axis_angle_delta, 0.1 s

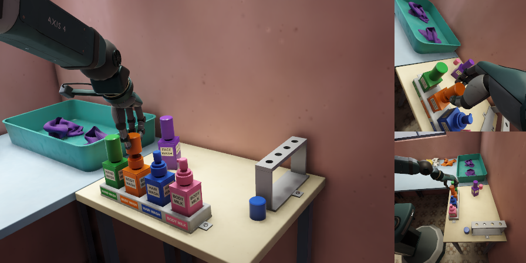R 508 231 965, 2 1 -100, 91 42 2, 30, tips 15 24 124, 24 68 125, 6 70 125. Base. Camera 7 -395 1269, 71 61 -35, 63 -78 -7

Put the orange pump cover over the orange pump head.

position: 0.0 0.0 -1.1; rotation: -0.86 -0.11 -0.50 0.1; gripper: 1.5; thumb: 0.0 0.8 -0.2; index: -0.1 -0.4 -0.1; middle: 0.0 -0.4 -0.1
base: 0.0 0.0 0.0
